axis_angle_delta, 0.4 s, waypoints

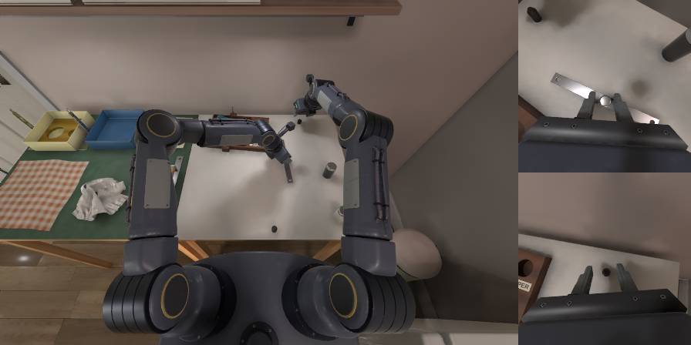R 788 -191 63, 48 13 -87, 26 -96 0, 44. L 570 -114 20, 22 -45 -86, -90 -44 0, 33. Base. Head 0 57. Camera 45 -1 716, 54 0 -84, 0 -100 0

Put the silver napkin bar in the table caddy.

left position: 0.0 0.0 0.3; rotation: -0.18 -0.98 0.03 0.1; gripper: 0.0
base: 0.0 0.0 0.0
head: 0.1 -0.1
